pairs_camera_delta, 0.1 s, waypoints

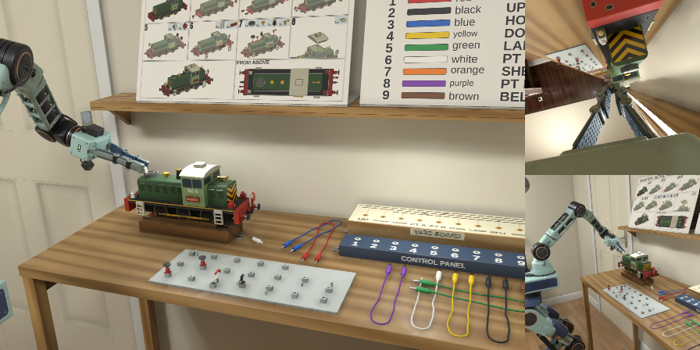R -321 -26 1386, 90 38 -22, 35 -30 89, 11. Base. Camera 1376, -5 -95 -31

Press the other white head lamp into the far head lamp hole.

position x=-26 y=-4 z=+42 rotation rx=+0.0 ry=-0.1 rz=-0.3 grip=-11 | base forward=+0 left=+1 turn_left=+0.0
